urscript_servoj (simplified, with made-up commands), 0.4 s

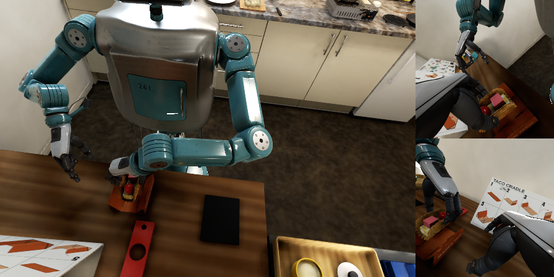R joints 17 49 -19 144 34 -72 58, 417 -169 116, 15 40 -91, 98 4 17, 52, tips 15 1 125, 15 93 125, 6 44 74. L joints 70 21 -63 100 78 -74 -20, 437 -22 105, -1 0 -100, -2 100 0, 48, tips 15 -13 125, 21 -76 125, 4 -76 125. Torso joints 299. Base. Camera 755 196 747, -63 0 -78, -11 99 8
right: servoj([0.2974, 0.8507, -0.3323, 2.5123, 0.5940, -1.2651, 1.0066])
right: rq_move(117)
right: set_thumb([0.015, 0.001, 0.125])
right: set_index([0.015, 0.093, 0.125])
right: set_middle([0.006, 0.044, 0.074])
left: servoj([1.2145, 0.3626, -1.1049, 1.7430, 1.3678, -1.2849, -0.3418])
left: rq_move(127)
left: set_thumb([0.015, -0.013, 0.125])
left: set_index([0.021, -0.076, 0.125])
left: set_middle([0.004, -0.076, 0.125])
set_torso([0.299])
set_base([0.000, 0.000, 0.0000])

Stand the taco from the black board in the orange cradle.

right: servoj([0.2959, 0.8514, -0.3314, 2.5120, 0.5946, -1.2633, 1.0064])
right: rq_move(116)
right: set_index([0.016, 0.092, 0.125])
left: servoj([1.2109, 0.3488, -1.1111, 1.7384, 1.3548, -1.2770, -0.3352])
left: rq_move(168)
left: set_thumb([0.015, -0.021, 0.124])
left: set_index([0.021, -0.072, 0.124])
left: set_middle([0.004, -0.074, 0.125])
set_base([0.000, 0.000, -0.0001])
